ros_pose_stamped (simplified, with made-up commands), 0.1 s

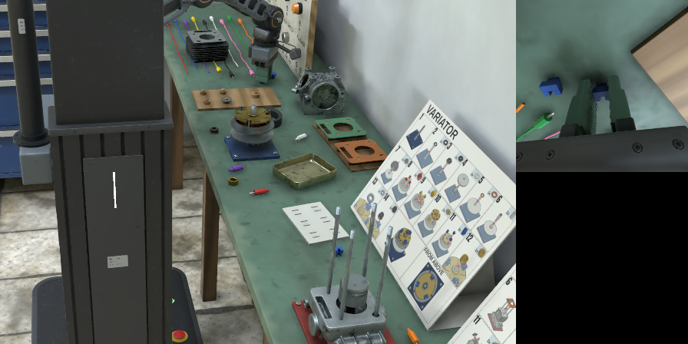R 411 -493 23, -1 1 -100, -85 53 1, 17. Base. Camera -1686 82 946, 83 -23 -50, -23 -97 6
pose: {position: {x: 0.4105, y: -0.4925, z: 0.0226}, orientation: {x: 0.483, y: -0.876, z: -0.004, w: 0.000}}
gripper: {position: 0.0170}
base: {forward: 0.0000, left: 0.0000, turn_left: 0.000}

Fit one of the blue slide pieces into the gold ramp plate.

pose: {position: {x: 0.4067, y: -0.4909, z: 0.0380}, orientation: {x: 0.483, y: -0.876, z: -0.004, w: 0.000}}
gripper: {position: 0.0000}
base: {forward: 0.0001, left: 0.0000, turn_left: 0.000}
